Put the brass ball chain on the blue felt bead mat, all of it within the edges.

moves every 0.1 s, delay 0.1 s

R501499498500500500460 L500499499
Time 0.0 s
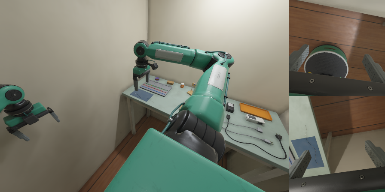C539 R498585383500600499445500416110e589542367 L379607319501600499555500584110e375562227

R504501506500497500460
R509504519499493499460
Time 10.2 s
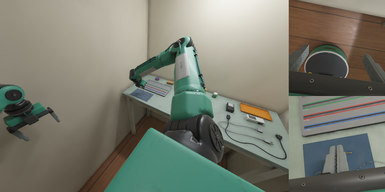C539 R499629445532582547583500445002e550530379 L379607319501600499555500584110e375562226

R483524510497499503500
R484520509497500503500
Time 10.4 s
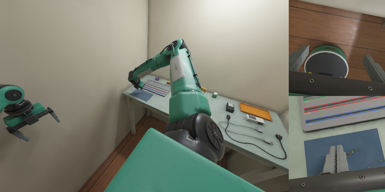C539 R495636447530584545584499445002e544533381 L379607319501600499555500584110e375562226

R487515507498500502500
R490512505498499502500
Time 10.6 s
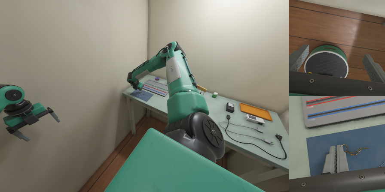C539 R492640449529586543583499445002e539536382 L379607319501600499555500584110e375562226

R493507503
R496503502500500501500
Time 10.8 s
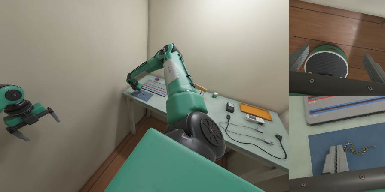C539 R490643451528587542584500445002e535538383 L379607319501600499555500584110e375562226

hold
hold
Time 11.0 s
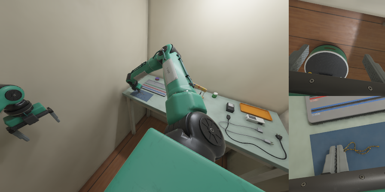C539 R489643451527587542584500445002e534539383 L379607319501600499555500584110e375562226

hold
R501499499500500500522
hold
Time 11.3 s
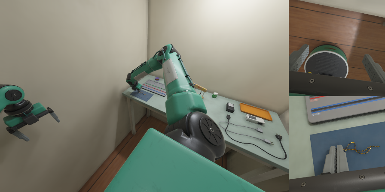C539 R489643451527587542584500445002e534539383 L379607319501600499555500584110e375562226

hold
R500498498
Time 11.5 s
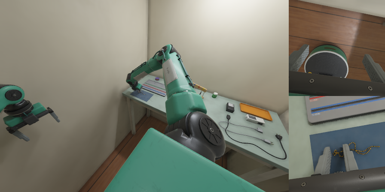C539 R489644451527587542584500445024e534539383 L379607319501600499555500584110e375562226

R501492498499500501521
R502482498498500502500
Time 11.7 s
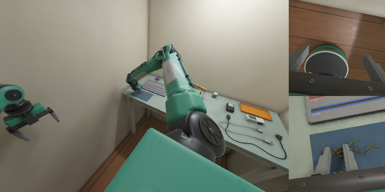C539 R489643451527587542584500445034e534539383 L379607319501600499555500584110e375562226

R505470496496500503540
R508459494495500503540
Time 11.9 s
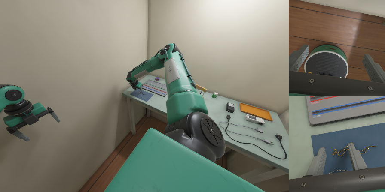C539 R489639451526588540584500445055e536538383 L379607319501600499555500584110e375562226

R513455491494500504540
R517457489493500504525
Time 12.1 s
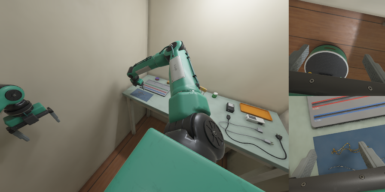C539 R491630450523590536584500445095e543535382 L379607319501600499555500584110e375562226

R517466488494500504500
R514475490496501502500
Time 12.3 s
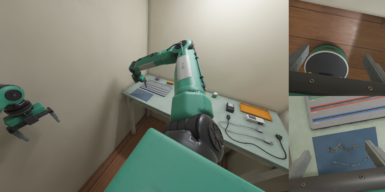C539 R495621448520593532584500445110e551533380 L379607319501600499555500584110e375563226

R509486493497501501500
R504493496
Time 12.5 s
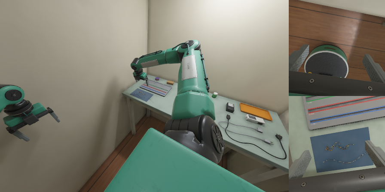C539 R497617446519594529584500445110e557533379 L379607319501600499555500584110e374563226

R501498498
hold
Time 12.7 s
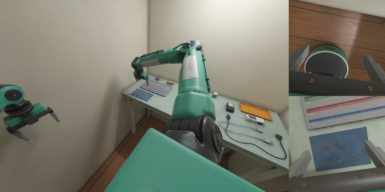C539 R498617446518594528584500445110e559534378 L379607319501600499555500584110e375563226

hold
hold
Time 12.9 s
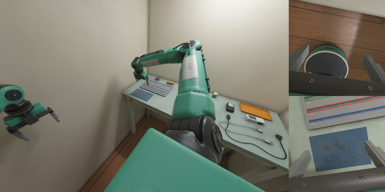C539 R497617446519594528583500445110e559533378 L379607319501600499555500584110e375563226

hold
hold
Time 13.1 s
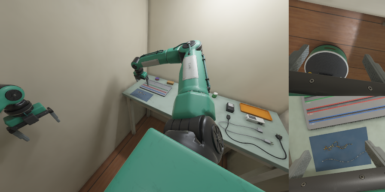C539 R497617446519594528583500445110e559533378 L379607319501600499555500584110e375563226

hold
hold
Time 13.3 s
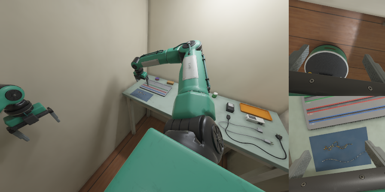C539 R497617446519594528583500445110e559533378 L379607319501600499555500584110e375563226

hold
hold
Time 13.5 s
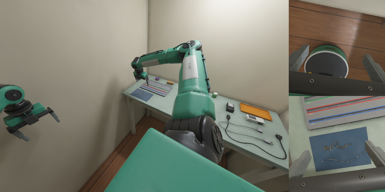C539 R497617446519594528583500445110e559533378 L379607319501600499555500584110e375563226

done
